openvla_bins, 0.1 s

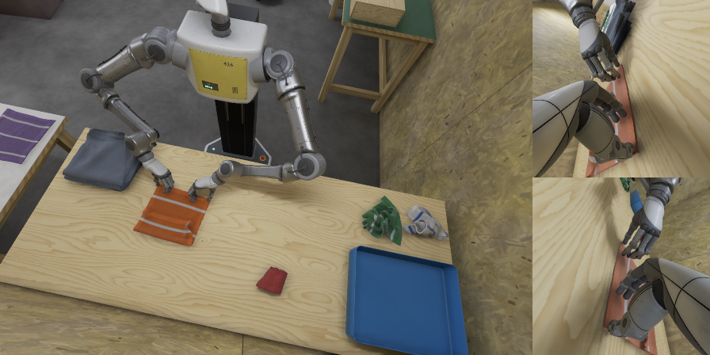R -490 41 1184, -17 78 60, 90 37 -23, 46, tips 14 20 134, 24 81 135, 6 82 135, -12 83 131. L -302 95 1175, -22 77 60, 98 17 14, 45, tips 14 -20 134, 25 -82 136, 6 -81 135, -11 -83 131. Base. Camera 1150, 8 -42 -90

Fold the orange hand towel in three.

128 129 128 128 128 128 113 128 128 128 128 128 128 128 128 128 128 128 128 128 129 128 128 128 128 113 128 128 128 128 128 128 128 128 128 128 128 128 128 128 128
